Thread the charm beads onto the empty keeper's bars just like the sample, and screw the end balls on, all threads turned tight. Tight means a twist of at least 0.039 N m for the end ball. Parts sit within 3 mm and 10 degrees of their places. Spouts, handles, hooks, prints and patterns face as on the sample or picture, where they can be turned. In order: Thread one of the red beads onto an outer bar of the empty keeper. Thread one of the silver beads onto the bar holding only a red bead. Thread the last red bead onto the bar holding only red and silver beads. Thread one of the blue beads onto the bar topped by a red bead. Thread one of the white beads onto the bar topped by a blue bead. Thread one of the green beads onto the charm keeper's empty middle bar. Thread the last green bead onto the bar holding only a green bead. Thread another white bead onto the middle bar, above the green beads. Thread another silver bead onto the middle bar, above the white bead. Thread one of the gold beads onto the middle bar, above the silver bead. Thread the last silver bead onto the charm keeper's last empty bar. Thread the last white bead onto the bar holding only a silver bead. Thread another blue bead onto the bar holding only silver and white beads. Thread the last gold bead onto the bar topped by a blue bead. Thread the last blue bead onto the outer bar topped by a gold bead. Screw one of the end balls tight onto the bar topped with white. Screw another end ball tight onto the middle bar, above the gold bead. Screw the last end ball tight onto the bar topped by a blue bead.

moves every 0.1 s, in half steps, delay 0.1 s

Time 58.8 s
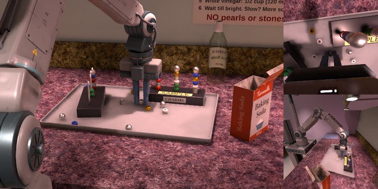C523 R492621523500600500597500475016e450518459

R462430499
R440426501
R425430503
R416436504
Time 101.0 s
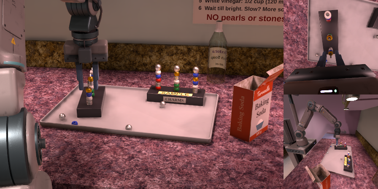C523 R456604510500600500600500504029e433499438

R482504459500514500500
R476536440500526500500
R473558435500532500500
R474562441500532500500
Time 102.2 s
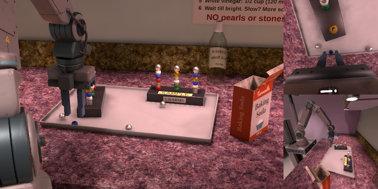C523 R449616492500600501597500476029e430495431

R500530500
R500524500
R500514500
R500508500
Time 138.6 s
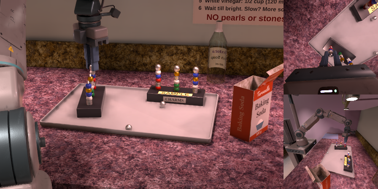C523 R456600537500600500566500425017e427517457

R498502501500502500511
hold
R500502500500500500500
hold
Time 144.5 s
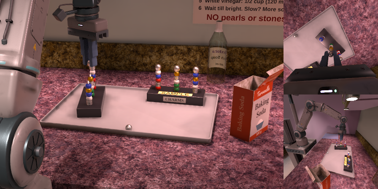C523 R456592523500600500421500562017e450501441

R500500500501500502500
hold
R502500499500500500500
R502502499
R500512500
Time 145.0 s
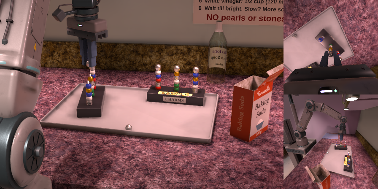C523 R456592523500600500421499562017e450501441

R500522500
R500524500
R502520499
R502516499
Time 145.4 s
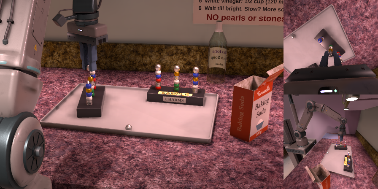C523 R456596523500600500421500562017e450502442

R501514502
R500512500
R500508500499502498500
R500504500499514498500
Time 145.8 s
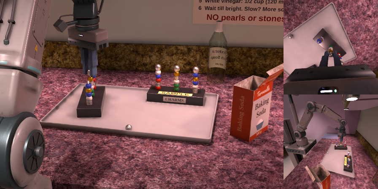C523 R456599523500600500421500562017e450503443

R500504500500532500500
R500504500500556500500
R500504500500576500500
R500504500500594500500
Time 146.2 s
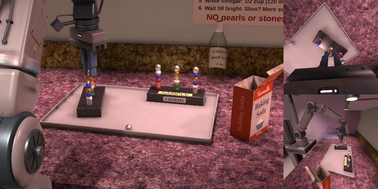C523 R456599523500600500438500579017e449503443

R500504500500608500500
R500504500500612500500e466504506
R500504500500612500500
R500504500500614500500
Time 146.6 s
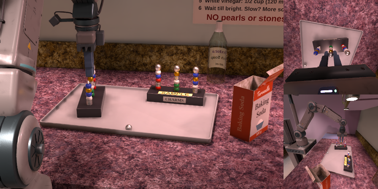C523 R456599523500600500509500600017e443503444

R500504500500614500500
R500504500500614500500
R500504500500614500500
R500504500500612500500e465508507
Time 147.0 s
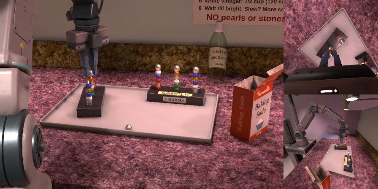C523 R456599524500600500580500560017e438504445

R500504500500612500500
R500504500500614500500
R500504500500614500500
R500504500500614500500
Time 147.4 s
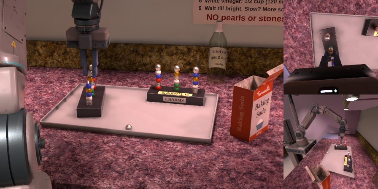C523 R456599524500600500598500480017e431506447

R500504500500614500500
R500504500500614500500e461516509
R500504500500612500500
R500504500500612500500
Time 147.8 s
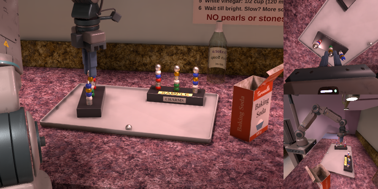C523 R456599524500600500550501414017e424508448

R500504500500614500500
R500504500500614500500
R500504500500614500500
R500504500500614500500e463526513
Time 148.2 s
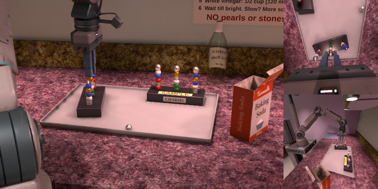C523 R456599523500600501470500405017e418512450

R500504500500612500500
R500504500500612500500
R500504500498610501500
R500504500500598500500
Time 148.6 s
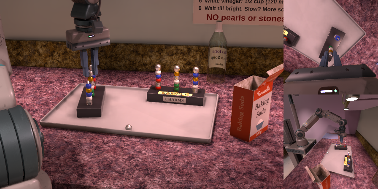C523 R456600523500600501409500459017e411517452

R500504500500582500500e476526510
R500504500500558500500
R500504500500536500500
R500504500500518500500
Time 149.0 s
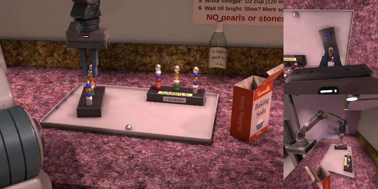C523 R456600523500600501402500517017e406521454

hold
hold
R500504500498500501510
R500504500498494501508
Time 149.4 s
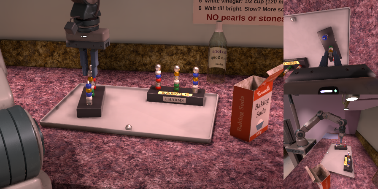C523 R456600523500600501403500525017e405522454

R500502500500462500500
R500496500500426500500
R500496500500402500500
R500500500500392500500e524476490
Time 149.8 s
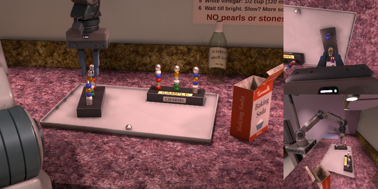C523 R456600523500600500400500497025e408520453

R500500500500388500500
R500500500500386500500
R502498499500386500500
R502498499500386500500
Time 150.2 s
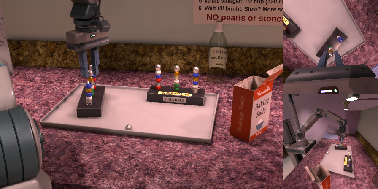C523 R456600523500600500435500424025e414514451

R500500500501388502500e528482492
R500500500498388501500
R498500501500386500500
R500500500500386500500
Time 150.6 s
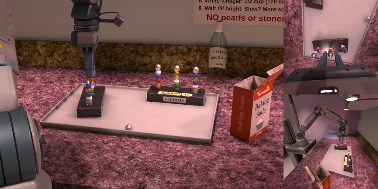C523 R456600523500600500514500401025e420510449

R502500499500388500500
R500500500500388500500
R500500500500388500500
R500500500498386501500e527492495
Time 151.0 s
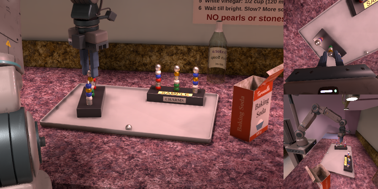C523 R456600523500600500584500445025e428506447

R500500500498386501500
R498500501500388500500
R500500500500388500500
R500500500500386500500
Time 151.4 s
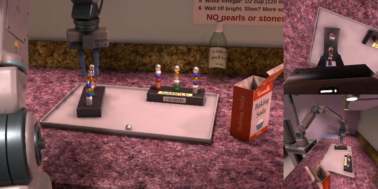C523 R456600523500600500596500527025e434505446

R500500500500386500500
R502498499500390500500e523498496
R502500499500408500500
R500500500500430500500
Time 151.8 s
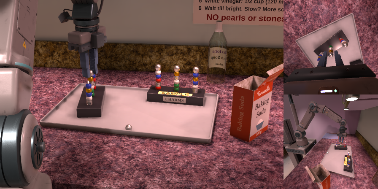C523 R456600523500600500544500590025e441504445

R499500498500456500500
R500500500500480500497
R500500500500494500496
hold
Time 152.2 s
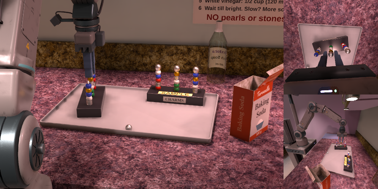C523 R456600523500600500509500600022e443503444

R500500500500500500497
hold
R500500500500500500497
hold
hold
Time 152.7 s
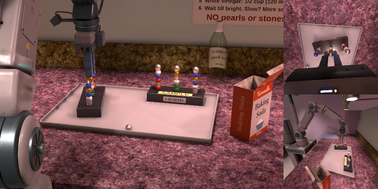C523 R456600523500600500508500600017e443503444

R500500500500506500500
R500500500500528500500
R500500500500554500500
R500500500500584500500
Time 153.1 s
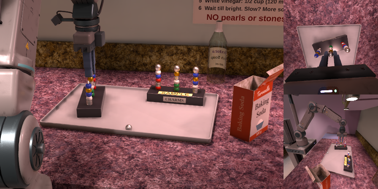C523 R456600523500600500523500597017e443503444

R500500500500606500500
R500500500500614500500
R500500500500616500500e465506507
R500500500500618500500
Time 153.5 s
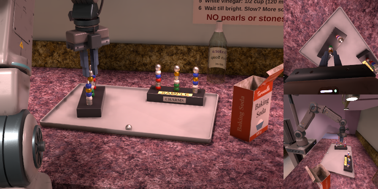C523 R456600523500600500585500553017e438504445

R500500500500618500500
R500500500500616500500
R500500500500616500500
R500500500500616500500
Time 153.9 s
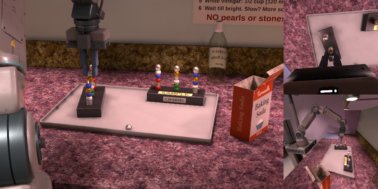C523 R456600523500600500595500469017e431506447

R500500500500616500500e462514507
R500500500500618500500
R500500500499618498500
R500500500499616498500
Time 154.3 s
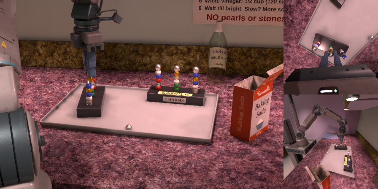C523 R456600523500600500536500407017e424509448

R500500500502616499500
R500500500502616499500e463520508
R500500500500616500500
R500500500500616500500
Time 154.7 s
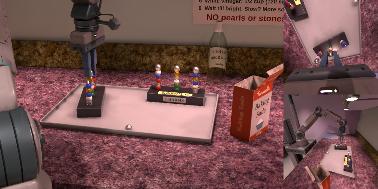C523 R456600523500600500452500412017e416512450

R500500500500618500500
R500500500500618500500
R500500500500614500500e465530512
R500500500500598500500
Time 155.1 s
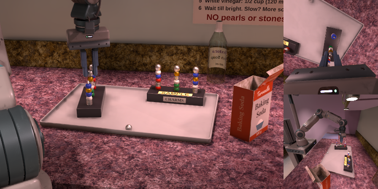C523 R456600523500600500402500481017e410518452

R500500500499580498500
R500500500500556500500
R500500500500534500500
R500500500500516500500
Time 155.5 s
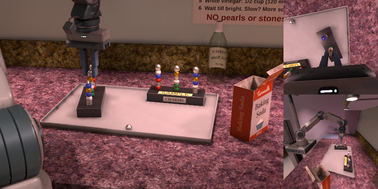C523 R456600523500600500406500534017e405522454

hold
hold
R500500500500500500507
hold
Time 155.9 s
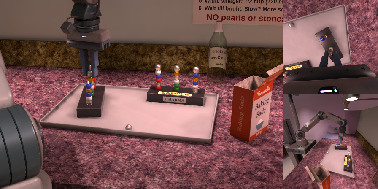C523 R456600523500600500407500538017e405523454

hold
hold
R502500499500494500500
R502500499500462500500
R502500499500426500500
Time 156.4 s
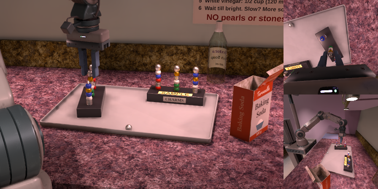C523 R456600523500600500407500536024e405523454

R499498498500400500500e520478490
R500498500500388500500
R500500500500384500500
R500500500500382500500
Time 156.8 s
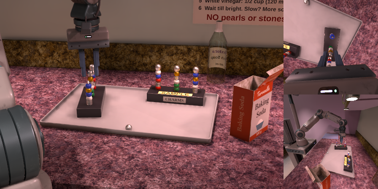C523 R456600523500600500405500469024e409518453

R502500499500382500500
R500500500500384500500
R500500500500384500500e530482491
R499498498500384500500
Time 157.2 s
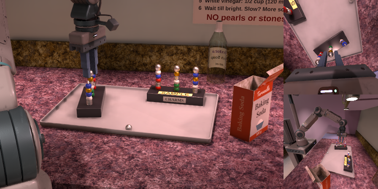C523 R456600523500600500463500407024e417512450

R500500500500384500500
R500500500498382501500
R500500500498382501500
R500500500500384500500e526488493
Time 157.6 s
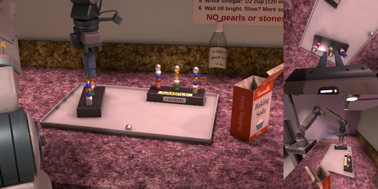C523 R456600523500600500548500412024e424508448

R500498500500384500500
R500500500500382500500
R502500499498382501500
R502500499498384501500
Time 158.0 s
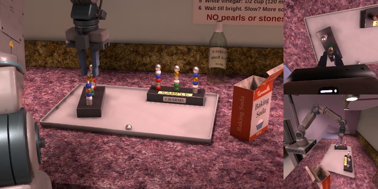C523 R456600523500600500598500481024e431506446

R500500500500384500500
R498500501500384500500
R500498500500384500500e523496496
R500500500500386500500
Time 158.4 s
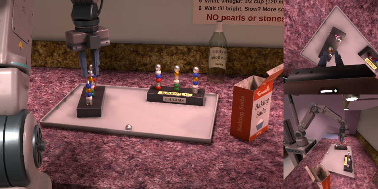C523 R456600523500600500577500564024e438504445

R500500500500404500500
R500500500498428501500
R500500500498458501500
R500500500500480500497
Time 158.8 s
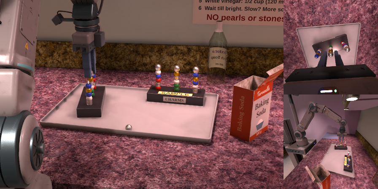C523 R456600523500600500517500599024e443504444

R500500500500494500496
hold
R500500500500500500497
hold
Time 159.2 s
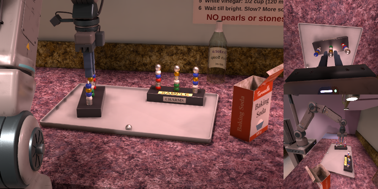C523 R456600523500600500508500600020e443504445

R500500500500500500497
hold
hold
R500500500500504500500
R500500500500528500500
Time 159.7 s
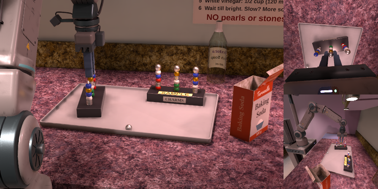C523 R456600523500600500508500600017e443504445

R500500500502556499500
R500500500502584499500
R500500500500606500500
R500500500500614500500e466504506
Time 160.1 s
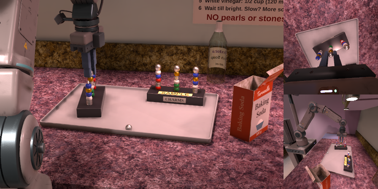C523 R456600523500600500545500589017e441504445

R500500500502616499500
R500500500502618499500
R500500500500618500500
R499500498500616500500
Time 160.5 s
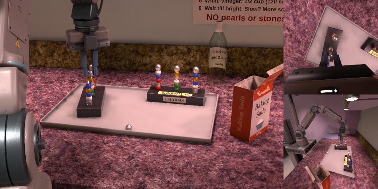C523 R456600523500600500597500523017e434505446

R499500498500616500500e465510507
R499500498500616500500
R499500498500616500500
R499500498500616500500
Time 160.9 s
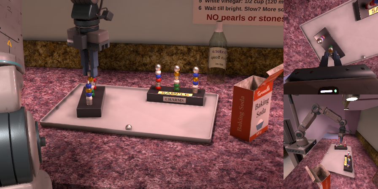C523 R456600523500600500580500440017e427507447

R500500500500618500500
R500500500500618500500e463520508
R500500500500616500500
R500500500500616500500
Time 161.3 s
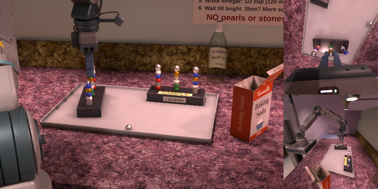C523 R456600523500600500505500400017e420510449

R500500500500616500500
R500500500499616498500
R500500500499616498500e462528511
R500500500502618499500
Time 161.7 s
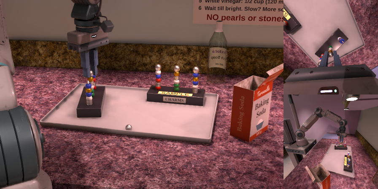C523 R456600523500600500427500432017e413515451

R500500500502614499500
R500500500500598500500
R500500500500580500500
R500500500500556500500e483520506
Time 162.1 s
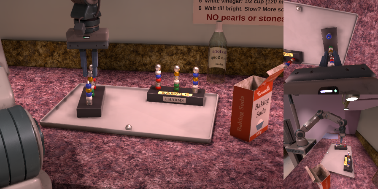C523 R456600523500600500400500508017e407520453

R500500500500536500500
R500500500499518498500
hold
R500500500500500500500
